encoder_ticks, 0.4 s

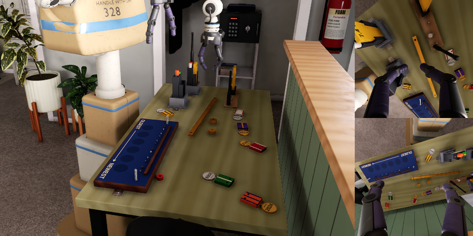R joints 131 10 -105 103 -73 37 93, 341 -108 333, 0 0 -100, 0 100 0, 126, tips 0 -74 146, 0 74 147. L joints 109 20 -120 104 -63 12 -17, 380 193 160, -1 0 -100, 99 -15 -1, 26, tips 0 22 146, 0 -21 146. Torso joints 619. Base. Camera 920 -1023 533, -45 79 -42, 87 50 1
3534,2162,854,3224,1215,2465,3112,126,0,-74,146,0,74,147,3286,2277,678,3228,1330,2182,1856,26,0,22,146,0,-21,146,619,0,0,2048

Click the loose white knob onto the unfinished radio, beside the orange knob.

3534,2162,854,3223,1214,2465,3112,126,0,-74,146,0,74,147,3203,2274,599,2988,1390,2211,1457,26,0,21,145,0,-21,146,618,0,0,2048
